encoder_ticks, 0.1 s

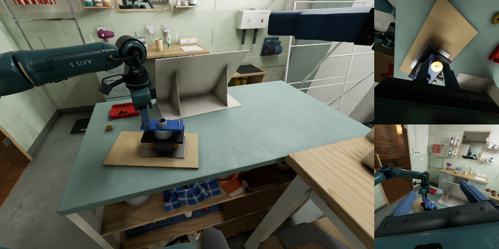R joints 69 31 -7 138 -107 84 13, 361 -93 438, 63 78 -7, 75 -58 32, 110. L joints 103 42 -96 92 -80 92 169, 497 203 133, 0 0 -100, 88 48 0, 34. Torso joints 357. Base. Camera 114 12 437, 77 11 -62, 14 -99 0
2828,2399,1963,3617,826,3005,2197,110,3223,2520,952,3095,1135,3096,3966,34,357,0,0,2048

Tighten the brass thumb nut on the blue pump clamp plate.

2828,2399,1963,3618,826,3005,2197,110,3223,2520,952,3095,1135,3096,3966,34,357,0,0,2048
